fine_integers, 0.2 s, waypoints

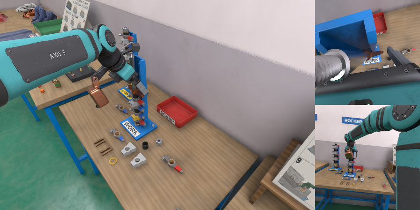R 660 442 244, 50 5 -87, 10 -99 0, 110. Base. Camera 406 -83 633, 43 63 -65, 82 -57 0
65966,44170,24377,-30085,-1564,-8032,10966,0,0,0

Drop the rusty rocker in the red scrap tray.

65966,44170,21777,-30095,-1577,-7994,10920,-5,-1,0
